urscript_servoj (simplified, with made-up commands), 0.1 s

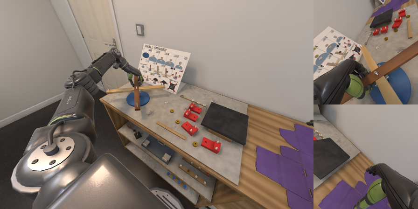R joints 96 61 -79 101 77 -74 32, 539 -286 208, 0 0 -100, 99 15 0, 96, tips 15 -12 123, 21 106 124, 4 106 125, -13 107 122, -28 104 102. L joints 80 63 -68 41 113 -85 -68, 519 528 108, -4 -4 -100, -68 73 0, 25, tips 16 -26 124, 21 -65 126, 5 -65 125, -12 -65 121, -28 -61 109. Torso joints 382. Base. Head 35 44. Camera 90 49 515, 59 42 -69, 58 -81 0
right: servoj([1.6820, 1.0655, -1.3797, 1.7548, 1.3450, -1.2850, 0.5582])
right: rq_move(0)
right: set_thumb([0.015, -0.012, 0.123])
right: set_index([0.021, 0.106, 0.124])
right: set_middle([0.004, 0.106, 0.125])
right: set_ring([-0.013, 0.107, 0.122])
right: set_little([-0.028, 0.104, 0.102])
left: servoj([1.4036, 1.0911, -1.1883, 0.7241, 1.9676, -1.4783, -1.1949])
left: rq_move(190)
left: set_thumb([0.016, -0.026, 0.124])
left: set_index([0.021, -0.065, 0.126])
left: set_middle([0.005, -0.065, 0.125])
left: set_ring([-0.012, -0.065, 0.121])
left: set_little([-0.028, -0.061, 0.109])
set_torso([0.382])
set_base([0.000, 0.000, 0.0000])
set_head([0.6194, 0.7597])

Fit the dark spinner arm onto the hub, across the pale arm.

left: servoj([1.4053, 1.0904, -1.1885, 0.7225, 1.9671, -1.4804, -1.1942])
left: rq_move(226)
left: set_thumb([0.017, -0.026, 0.124])
left: set_index([0.022, -0.065, 0.126])
left: set_middle([0.005, -0.064, 0.125])
left: set_ring([-0.012, -0.065, 0.122])
left: set_little([-0.028, -0.062, 0.109])
set_base([0.000, 0.000, 0.0004])
